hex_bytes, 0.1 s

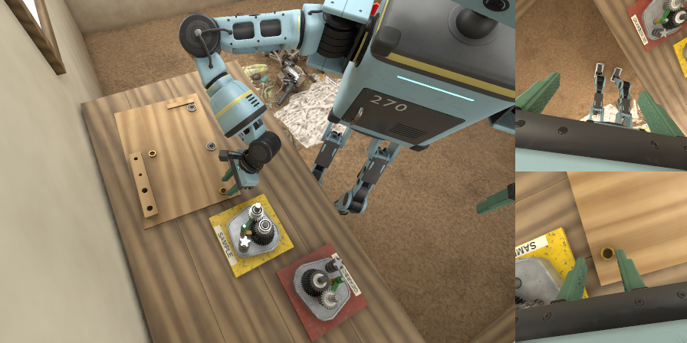R -22 795 373, -47 87 -15, -31 0 95, 42. L 517 442 161, 0 100 0, -94 0 34, 110. Base. Camera 1624, 8 88 47, 100 -9 0

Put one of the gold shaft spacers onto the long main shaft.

7FF8158478008008009E4800800800800800800000800800800
